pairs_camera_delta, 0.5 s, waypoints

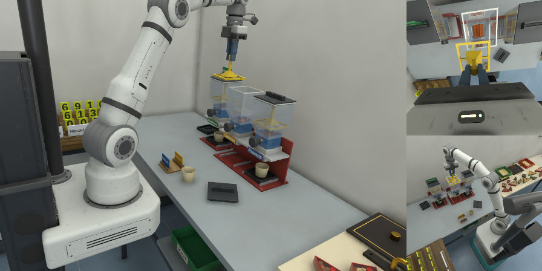R 111 -313 1101, -8 92 38, 49 37 -79, 16. Base. Camera 585, 7 -92 -38

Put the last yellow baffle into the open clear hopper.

position x=+76 y=+20 z=+22 rotation rx=+0.0 ry=-1.3 rz=-0.7 grip=-16 | base forward=+0 left=+0 turn_left=+0.0
